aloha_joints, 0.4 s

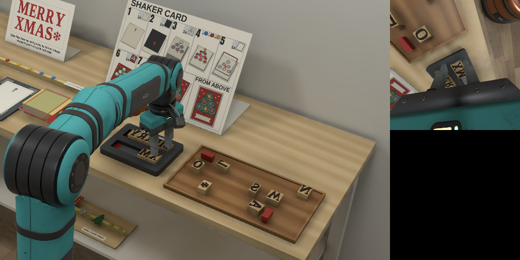R joints -17 6 102 0 72 -64, 680 195 872, 0 0 -100, -99 15 0, 38. Camera -375 -634 1923, 66 46 -59, 59 -81 4
[-0.303, 0.111, 1.776, 0.004, 1.252, -1.118, 0.34]

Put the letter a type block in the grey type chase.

[-0.080, 0.074, 1.815, 0.003, 1.253, -0.616, 0.34]
